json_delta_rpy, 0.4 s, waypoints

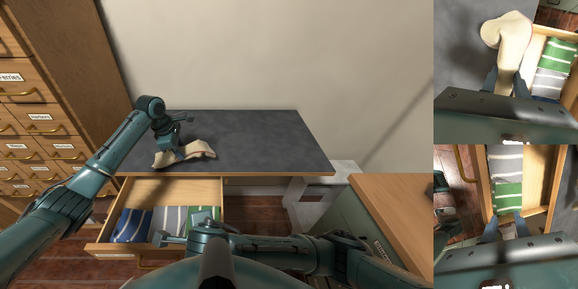R 303 37 896, 47 10 -88, 86 17 48, 34. L 569 128 931, 13 -26 -96, -99 0 -14, 33. Base. Head 0 42. Camera 113 0 1379, 74 0 -67, 0 -100 0

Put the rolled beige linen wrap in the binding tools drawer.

{"right": {"position": {"x": 37.0, "y": -16.3, "z": 13.8}, "rotation": {"roll": 2.0, "pitch": 0.3, "yaw": -1.3}, "grip": 0.73}, "left": {"position": {"x": -4.1, "y": -20.3, "z": -7.5}, "rotation": {"roll": -2.7, "pitch": 0.9, "yaw": -0.7}, "grip": 0.27}, "base": {"forward": 0.1, "left": 0.0, "turn_left": 0.0}}
